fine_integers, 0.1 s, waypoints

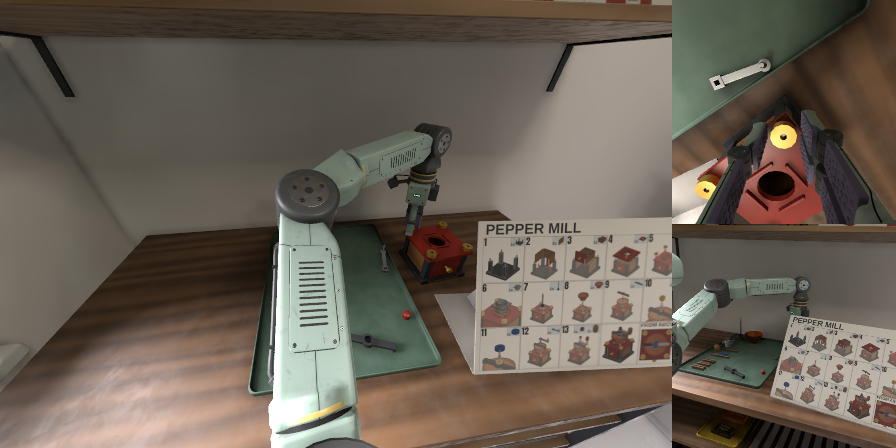R 801 -185 115, 0 0 -100, 93 -37 0, 33. Base. Camera 244 5 496, 82 5 -57, 6 -100 0
80138,-18534,11508,25965,17674,5,3309,0,0,0

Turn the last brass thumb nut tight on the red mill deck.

80091,-18543,11576,20816,23522,7,3312,20,35,-3
